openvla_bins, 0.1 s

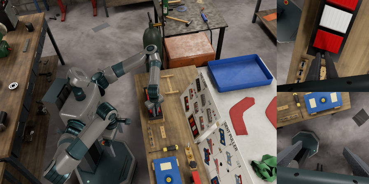R -108 257 1258, 10 66 75, -26 74 -62, 128. L 125 160 1806, 11 66 74, 83 -47 29, 13. Base. Camera 1541, -11 -66 -75

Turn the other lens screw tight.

128 128 128 128 128 128 255 128 125 125 126 112 110 44 128 128 128
